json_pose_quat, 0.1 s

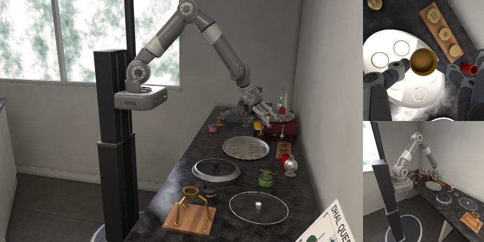R 672 115 154, 36 15 -92, 75 -64 19, 47, tips 0 -37 176, 30 103 173, 0 34 178, -30 101 173. Base. Camera 764 -1422 604, -30 91 -29, 95 31 -1
{"arm": {"position": [0.672, 0.115, 0.154], "rotation": [0.010, 0.882, 0.426, 0.200], "gripper": 0.047, "thumb": [0.000, -0.037, 0.176], "index": [0.030, 0.103, 0.173], "middle": [0.000, 0.034, 0.178], "ring": [-0.030, 0.101, 0.173]}, "base": [0.000, 0.000, 0.000]}

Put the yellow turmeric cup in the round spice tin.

{"arm": {"position": [0.653, 0.165, 0.155], "rotation": [-0.001, 0.862, 0.468, 0.196], "gripper": 0.033, "thumb": [0.000, -0.032, 0.175], "middle": [0.000, 0.026, 0.176]}}
